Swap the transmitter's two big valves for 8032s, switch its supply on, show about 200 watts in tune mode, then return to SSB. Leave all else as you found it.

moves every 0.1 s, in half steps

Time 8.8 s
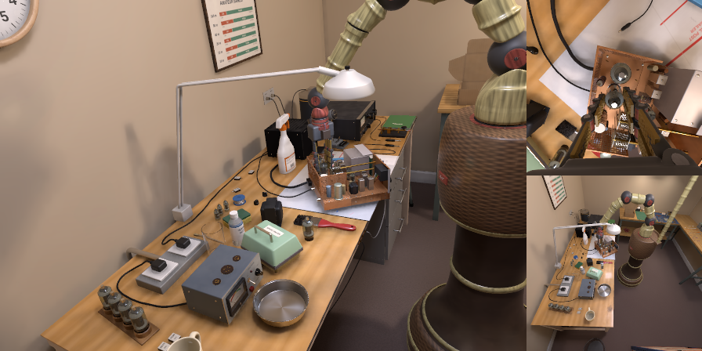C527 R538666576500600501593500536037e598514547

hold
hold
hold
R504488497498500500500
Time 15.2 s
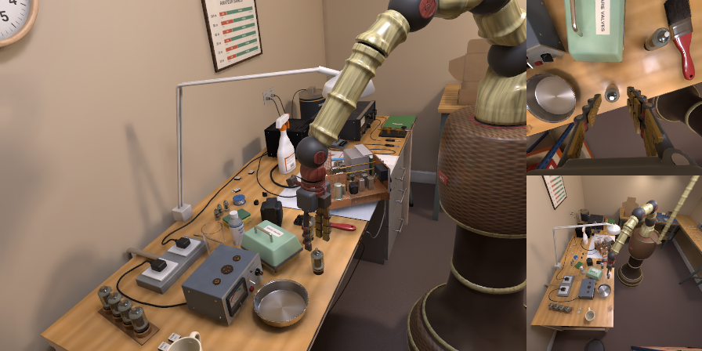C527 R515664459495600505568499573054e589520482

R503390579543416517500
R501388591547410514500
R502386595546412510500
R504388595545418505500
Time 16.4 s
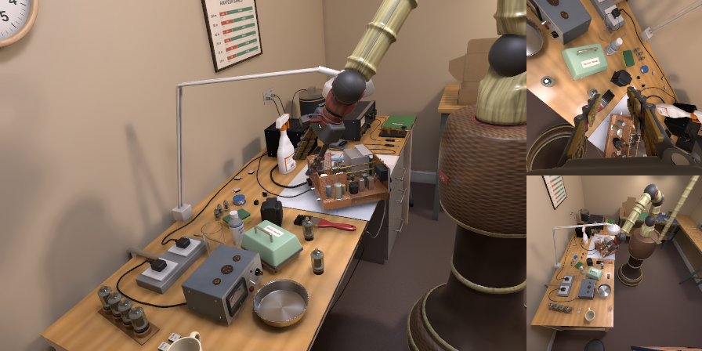C527 R515622493458584534469452582054e615488493

hold
B501503499
B503508497
B506514495
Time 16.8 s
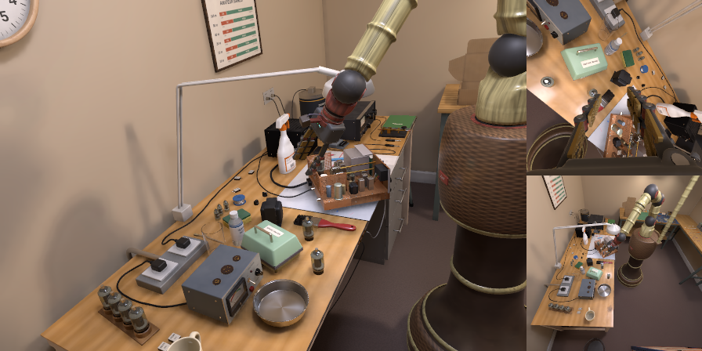C527 R515621493459584534470452582054e615488492

B509520494
B512526492
B514532489
B517537487
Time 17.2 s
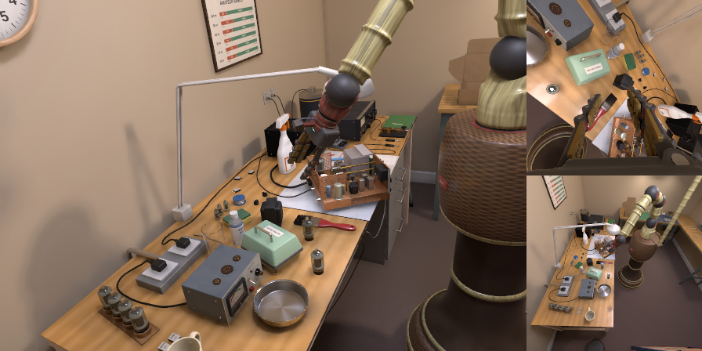C527 R510622487459584535472452583054e610489484

B519542486
B521547485
B523552483
B525556481
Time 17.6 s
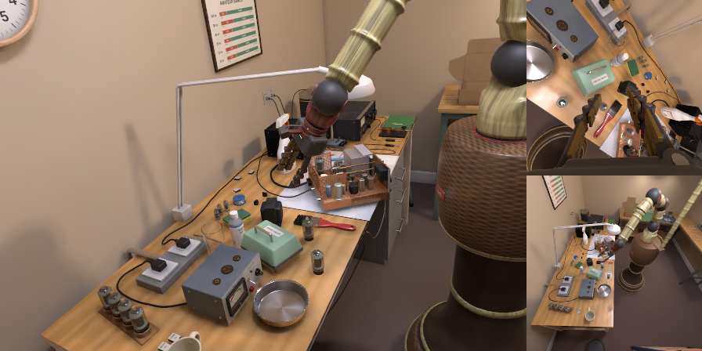C527 R501622476461584537475452584054e600489469

B527559480
B529563479
B530566478
B531568477
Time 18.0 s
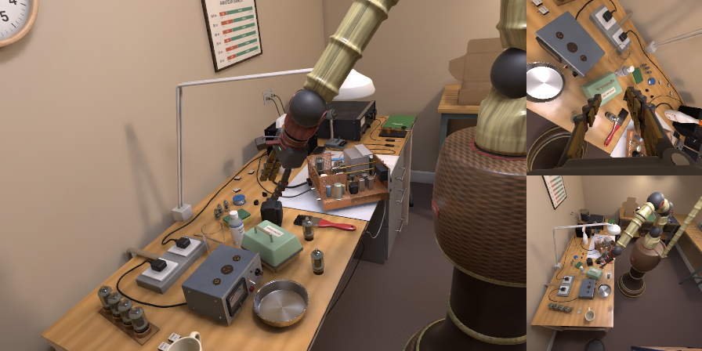C527 R487622461463584539480452585054e586489449

B532570476
B533572476
B533573475
B533573475
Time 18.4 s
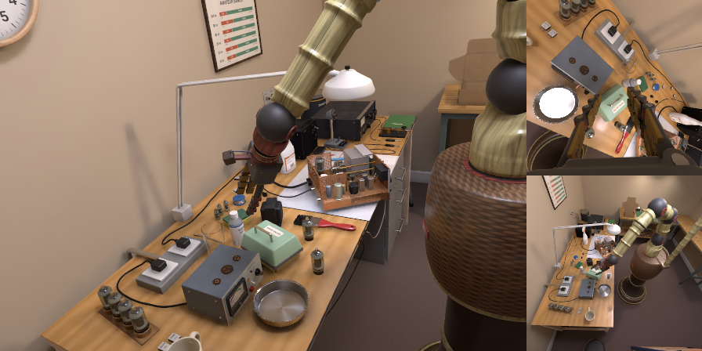C527 R470622446466584541486452587054e569488427

B534573475
B533572476
B533571476
B532570477
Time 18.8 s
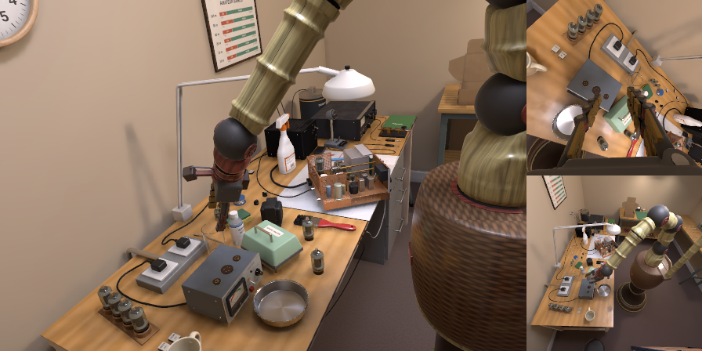C527 R455622434468584543491452587054e549488407

B531568477
B529565478
B528562479
B526558481
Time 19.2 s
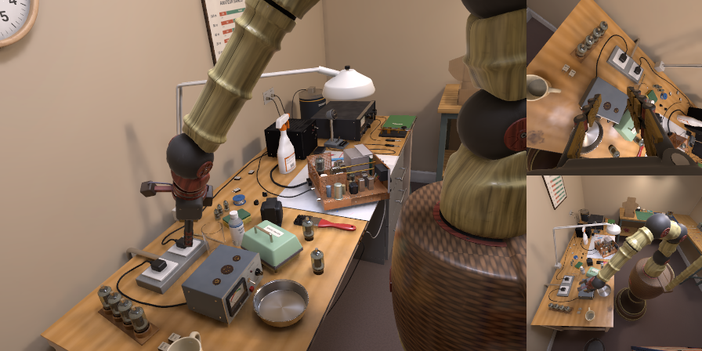C527 R436622420472584546497452588054e531488389

B525554482
B523550483
B521546484
B518541486
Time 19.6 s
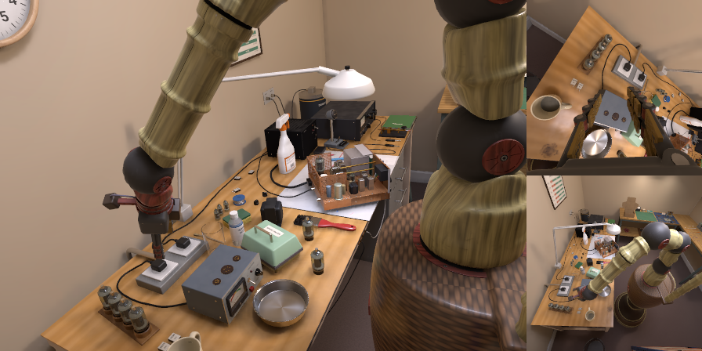C527 R422622412474584547502452588054e515488376

B516536488
B513530490
B510524492
B508518494
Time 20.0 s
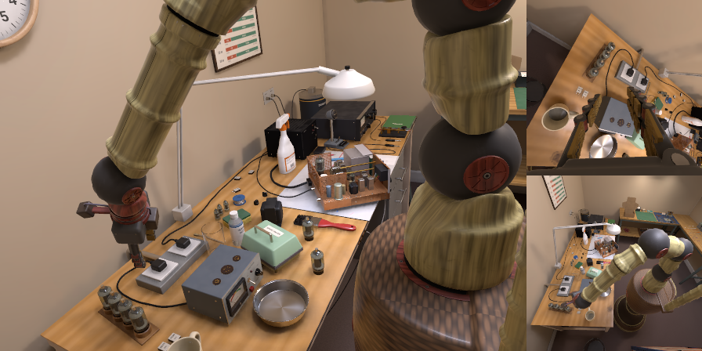C527 R413622407475584548504452588054e506488368

B506513496
hold
hold
R504496501
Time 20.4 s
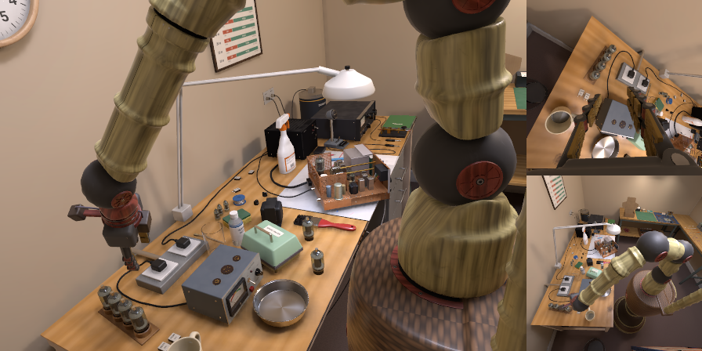C527 R411622405476584548505452588054e503488366

hold
hold
hold
R484514513496510501500
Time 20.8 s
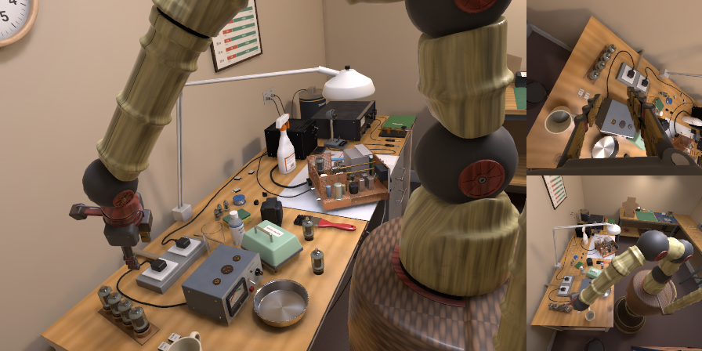C527 R411622406475584548505452588054e503488366

R467532530492520499500
R443554548486530500500
R428566557484534503500
R423574562480540503500
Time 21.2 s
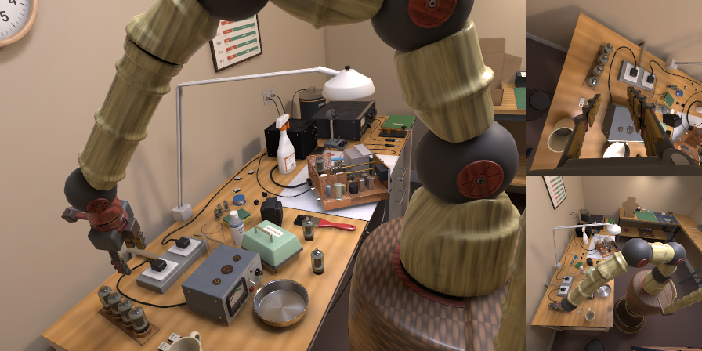C527 R400632413484588544521459589054e488498372

R423576560478542504500
R426574555476542504500
R431570550474542502500
R436566543468542501500
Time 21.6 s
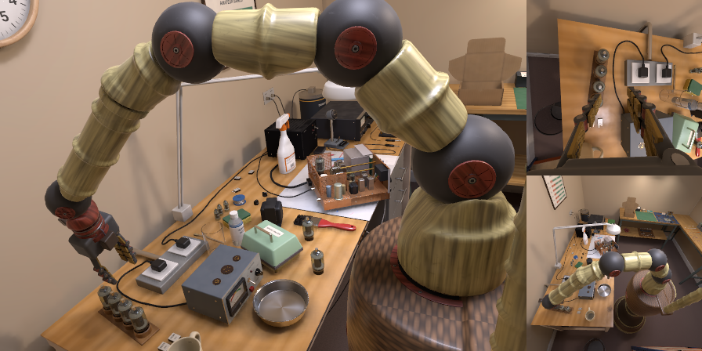C527 R385648424496595532547473584054e471518382

R440564539464542502500
R447558535462538502500
R456548530466532504500
R471532521472522505500
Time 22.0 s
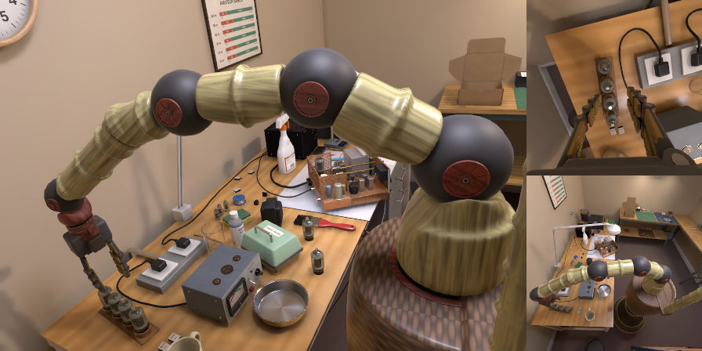C527 R373660431502600508568493573054e462542395

R486516511483512505500
R494502503493506505500
Re501550504
Re500546502
